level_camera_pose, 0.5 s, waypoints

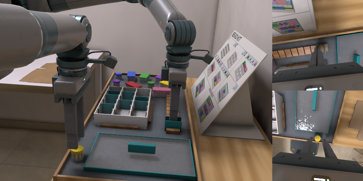R -133 371 645, 0 100 0, -10 0 -99, 45. L 128 397 831, 1 100 0, -10 0 -100, 1. Camera 1228, 1 35 94, 100 -4 0
R467593411500600500490500401045 L532599458501600500490500400001

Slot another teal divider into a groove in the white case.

L531590458501600500490500400000
